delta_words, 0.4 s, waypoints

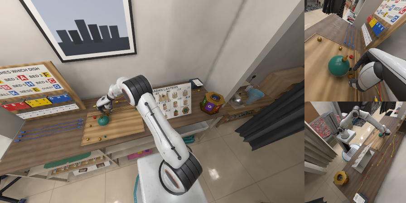R -414 757 549, -4 100 0, -100 -4 5, 19, tips 21 38 177, 23 94 178, 7 62 106, -14 57 94, -30 55 85. Base. Head -15 48. Camera 1596, 0 74 67, 100 0 0

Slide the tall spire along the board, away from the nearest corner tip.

R down 13 tipaway 0 close 12t500510500i501494500m499500500r500500499l500500500 E500500
